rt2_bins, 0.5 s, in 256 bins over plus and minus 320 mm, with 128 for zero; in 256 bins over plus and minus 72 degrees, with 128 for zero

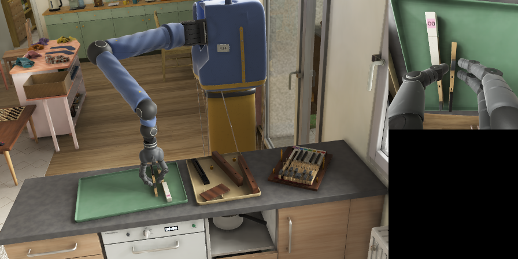R 761 -455 60, 1 -3 -100, 15 -99 3, 19, tips 0 -22 177, 15 20 178, -15 20 178. Base. Camera 2379 -223 1131, -89 -1 -45, 3 100 -8

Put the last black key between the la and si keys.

0 128 128 121 128 128 128 223 128 128 128 128 128 128 128 128 128 128 128 128
